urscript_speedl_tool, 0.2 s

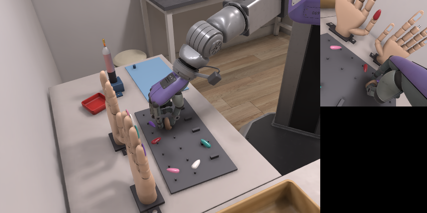R -32 483 552, -1 100 0, -95 -1 -30, 0, tips 15 37 122, 15 68 123, 6 37 87, -9 31 78, -19 32 71. Base. Camera 1312, -7 61 79, 99 11 0

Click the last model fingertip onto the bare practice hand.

speedl(in_tool([0.000, 0.000, 0.000, 0.00, 0.00, 0.00]), a=5)
rq_move(255)
set_thumb([0.000, -0.001, -0.004])
set_index([0.001, -0.019, 0.000])
set_middle([0.000, 0.000, 0.000])
set_ring([0.000, 0.000, 0.000])
set_little([0.000, 0.000, 0.000])
set_base([0.000, 0.000, 0.00])
